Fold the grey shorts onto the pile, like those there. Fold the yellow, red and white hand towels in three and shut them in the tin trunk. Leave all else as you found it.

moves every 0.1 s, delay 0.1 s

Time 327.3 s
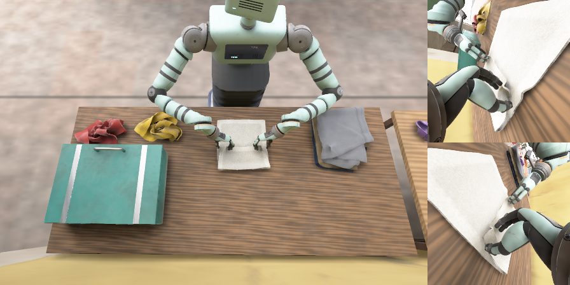C570 R509773341500594466600499496040t513513604i518565605m504565605e428740398 L557773341500591458600501502039t513487604i517435605m504435605e640741399

R499483507499499500500 L499483507501500500500
R500489513 L500489513502501500500
R500492521498499500500 L500491521
R499493528498498501500 L500492527502501499500
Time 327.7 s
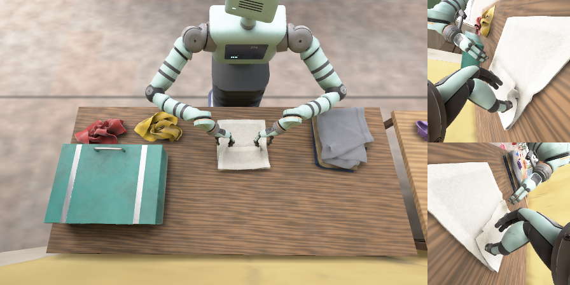C570 R509767345500593465600499497040t513513604i518565605m504565605e425738399 L557767345500591459600501501039t513487604i518435605m504435605e642737399

R499494532 L499494532502501499500
R499496533500499500500 L499496533502501500500e507501509
R499498529500499500500 L500498529502501500500e505503509
R499498523 L500499522
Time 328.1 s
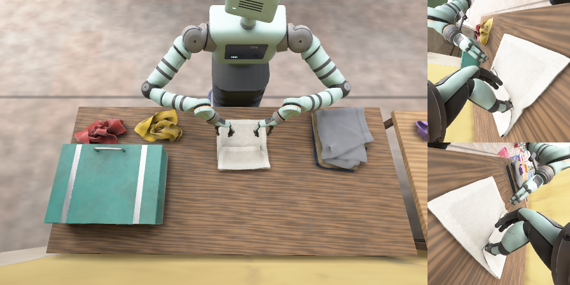C570 R509765357500593463600500499040t513513604i518565605m504565605e421737403 L557765357500592461600500500039t513487604i518435605m504435605e645737402

R500499513500499500500 L500498512
R500499504
R500499500500500500500 L500499501
hold
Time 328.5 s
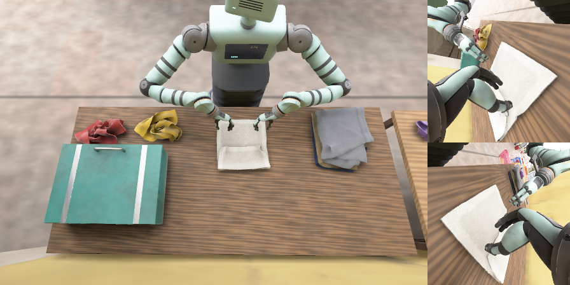C570 R508765363500593462600500500040t513513604i518565605m504565605e419737405 L557765363500593462600500500039t513487604i518435605m504435605e647737404

hold
R500499508499500500500t500503500i500497500m500497500 L500499507t500497500i500503500m500503500
R500501515t500504500m500498500 L500500514499500500500t500496500m500501500
R499503519499500500500t501515498i499491499m500495499 L500503519498500500500t501485498i500509499m500505499
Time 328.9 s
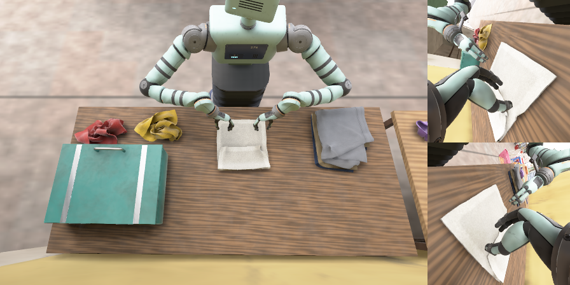C570 R508765365500592462600500500038t513514604i518564605m504564605e419737407 L557765365500593462600500500037t513486604i518436605m504436605e647737405

R499505521498500500500t500501500i500499500m500499500 L501505521498500500500t500499500i500501500m500501500
R499507521498500500500t501511498i500492499m500494499e498512514 L501507520498500500500t501489498i500508499m500505499
R499509519498500500500t500495500i500502500m500500501 L501509519t499505501i500497501m500500501
R500511516498500500500t500496500m500501500 L500511517499501500500
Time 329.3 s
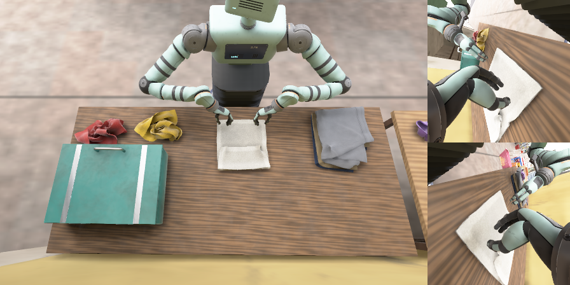C570 R508768374500591459600500499024t513523604i518558605m504560605e417742413 L558768373500591459600500500024t513477604i518443605m504439605e649741411

R500511514t499494501m500502500 L500511514498501500500i500496500
R500513512 L500513512499500500500
R500514510 L500514510
R500512508 L500512507
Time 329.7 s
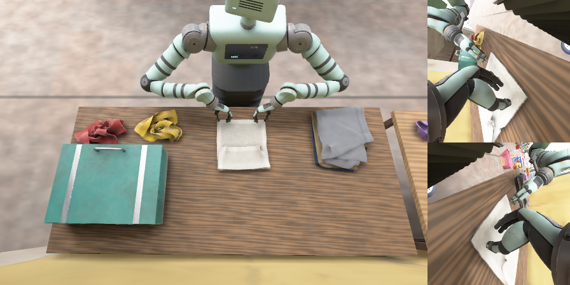C570 R508774379500591458600500500031t513517604i518561605m504561605e417746419 L558774379500591458600500499031t512482605i518439605m504439606e650745417

R500509505 L500509505
R500505503 L500504503
hold
hold
